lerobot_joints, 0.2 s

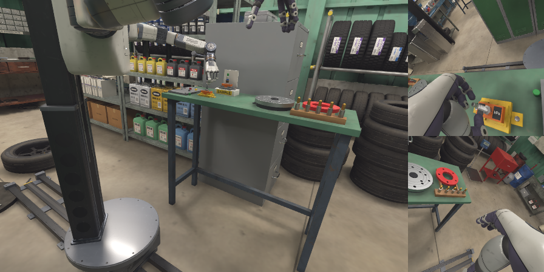R joints 91 57 -56 105 72 -97 42, 556 -286 1209, 0 0 -100, 100 0 0, 96, tips 15 -12 123, 21 106 124, 4 106 125, -13 107 122, -28 104 102. L joints 91 58 -104 77 132 -72 -88, 544 323 948, 0 0 -100, 11 99 0, 16, tips 17 -26 106, 17 -69 107, 7 -44 74, -10 -41 65, -21 -40 58. Torso joints 714. Base. Camera 228 -903 1129, 23 90 -38, 97 -22 5
{"right_j1.pos": 90.6, "right_j2.pos": 56.5, "right_j3.pos": -56.3, "right_j4.pos": 105.3, "right_j5.pos": 72.0, "right_j6.pos": -96.9, "right_j7.pos": 41.9, "right_grip.pos": 100, "right_thumb_x.pos": 14.9, "right_thumb_y.pos": -12.0, "right_thumb_z.pos": 123.1, "right_index_x.pos": 21.1, "right_index_y.pos": 105.6, "right_index_z.pos": 124.2, "right_middle_x.pos": 3.9, "right_middle_y.pos": 106.3, "right_middle_z.pos": 125.3, "right_ring_x.pos": -12.5, "right_ring_y.pos": 106.7, "right_ring_z.pos": 121.6, "right_little_x.pos": -28.1, "right_little_y.pos": 104.4, "right_little_z.pos": 102.2, "left_j1.pos": 91.0, "left_j2.pos": 58.1, "left_j3.pos": -104.2, "left_j4.pos": 76.7, "left_j5.pos": 131.6, "left_j6.pos": -72.4, "left_j7.pos": -88.2, "left_grip.pos": 16, "left_thumb_x.pos": 17.4, "left_thumb_y.pos": -25.5, "left_thumb_z.pos": 106.2, "left_index_x.pos": 17.3, "left_index_y.pos": -68.8, "left_index_z.pos": 107.4, "left_middle_x.pos": 6.6, "left_middle_y.pos": -43.5, "left_middle_z.pos": 73.9, "left_ring_x.pos": -10.2, "left_ring_y.pos": -40.6, "left_ring_z.pos": 65.2, "left_little_x.pos": -21.4, "left_little_y.pos": -39.8, "left_little_z.pos": 58.4, "t1.pos": 714.0, "forward.pos": 0.0, "left.pos": 0.0, "turn_left.pos": 0.0}

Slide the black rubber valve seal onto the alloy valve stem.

{"right_j1.pos": 90.6, "right_j2.pos": 56.5, "right_j3.pos": -56.3, "right_j4.pos": 105.3, "right_j5.pos": 72.0, "right_j6.pos": -96.9, "right_j7.pos": 41.9, "right_grip.pos": 100, "right_thumb_x.pos": 14.9, "right_thumb_y.pos": -12.0, "right_thumb_z.pos": 123.1, "right_index_x.pos": 21.1, "right_index_y.pos": 105.6, "right_index_z.pos": 124.3, "right_middle_x.pos": 3.9, "right_middle_y.pos": 106.3, "right_middle_z.pos": 125.3, "right_ring_x.pos": -12.6, "right_ring_y.pos": 106.7, "right_ring_z.pos": 121.6, "right_little_x.pos": -28.1, "right_little_y.pos": 104.4, "right_little_z.pos": 102.2, "left_j1.pos": 94.3, "left_j2.pos": 59.7, "left_j3.pos": -102.6, "left_j4.pos": 78.6, "left_j5.pos": 131.0, "left_j6.pos": -74.8, "left_j7.pos": -83.5, "left_grip.pos": 17, "left_thumb_x.pos": 18.1, "left_thumb_y.pos": -24.7, "left_thumb_z.pos": 106.0, "left_index_x.pos": 17.8, "left_index_y.pos": -68.9, "left_index_z.pos": 107.8, "left_middle_x.pos": 6.6, "left_middle_y.pos": -43.7, "left_middle_z.pos": 74.2, "left_ring_x.pos": -10.2, "left_ring_y.pos": -40.7, "left_ring_z.pos": 66.3, "left_little_x.pos": -21.4, "left_little_y.pos": -38.8, "left_little_z.pos": 59.4, "t1.pos": 714.0, "forward.pos": 0.0, "left.pos": 0.0, "turn_left.pos": 0.0}
